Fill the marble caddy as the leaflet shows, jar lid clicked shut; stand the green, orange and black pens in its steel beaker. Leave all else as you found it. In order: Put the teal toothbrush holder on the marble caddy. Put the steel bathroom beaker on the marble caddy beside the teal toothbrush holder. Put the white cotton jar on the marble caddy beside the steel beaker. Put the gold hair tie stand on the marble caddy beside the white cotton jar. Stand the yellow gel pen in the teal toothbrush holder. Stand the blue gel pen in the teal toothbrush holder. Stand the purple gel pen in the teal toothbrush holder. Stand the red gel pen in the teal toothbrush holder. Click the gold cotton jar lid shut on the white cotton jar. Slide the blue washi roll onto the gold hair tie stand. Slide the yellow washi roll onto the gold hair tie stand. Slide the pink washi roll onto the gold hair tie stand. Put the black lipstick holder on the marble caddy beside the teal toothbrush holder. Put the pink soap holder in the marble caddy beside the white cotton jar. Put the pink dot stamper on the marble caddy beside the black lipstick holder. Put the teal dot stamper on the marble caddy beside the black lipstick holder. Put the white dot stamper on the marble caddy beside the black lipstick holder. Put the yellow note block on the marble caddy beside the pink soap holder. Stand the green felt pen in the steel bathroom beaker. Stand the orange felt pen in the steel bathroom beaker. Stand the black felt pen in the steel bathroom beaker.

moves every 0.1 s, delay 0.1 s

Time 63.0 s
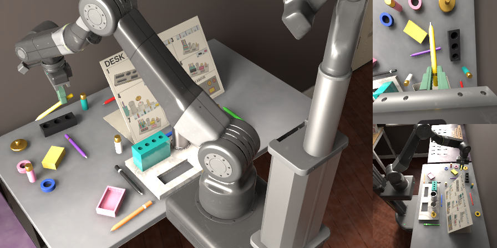C543 R406741541512599504452502588010e457629487

R561491480515502471500
R561490479515502471500
R561489479514502471500
R560489478514502472500
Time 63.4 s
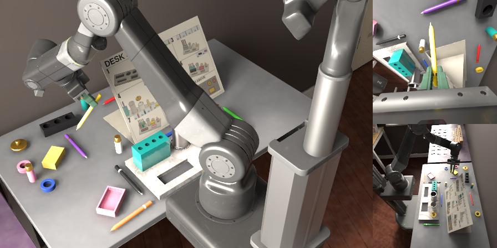C543 R432737532552582524456502590010e457626478

R560489477514502473500
R558489476513502475500
R554491477511502478500
R545494480508501483500
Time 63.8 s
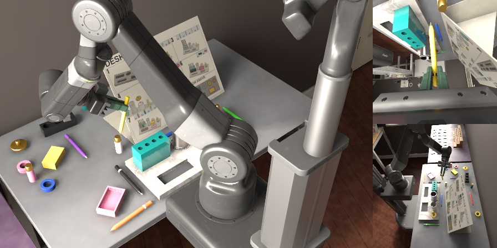C543 R457732522578552535459501591010e454626473

R536497484506501488500
R525500489504501492500
R516502494502501495500
R508502497
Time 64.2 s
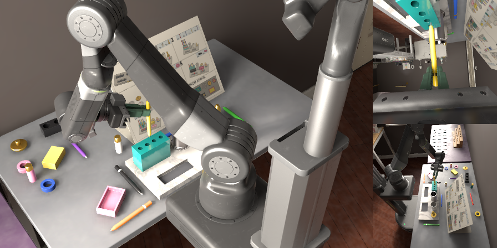C543 R471731516586535538460500592010e452628472

hold
hold
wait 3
R501500499
R501501499
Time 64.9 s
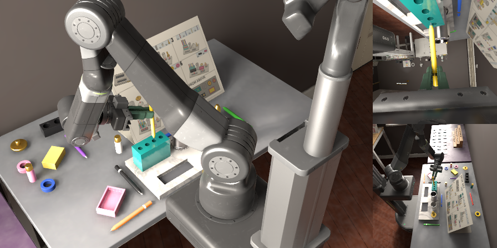C543 R472732516586534537460500592010e452628471

hold
hold
hold
R502505501501500500500
R502512501
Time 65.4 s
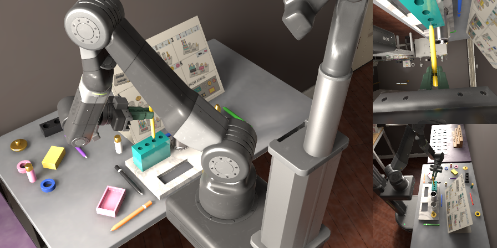C543 R472733516586534537460500592010e451629472

R501518500501500499500
R501521500
R501523500
R502523500
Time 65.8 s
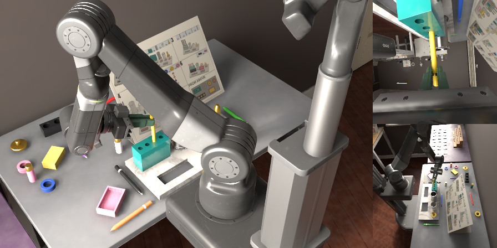C543 R472742516587533538460499592010e444637474

R501521500
R501518500
R501513500
R501508500
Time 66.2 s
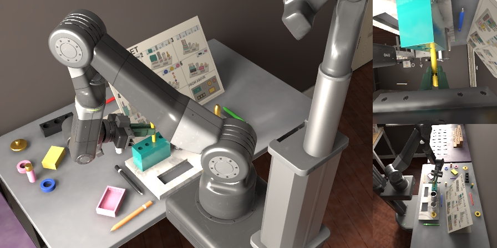C543 R472750516587533538460499592010e439643475

R502504500
hold
hold
hold
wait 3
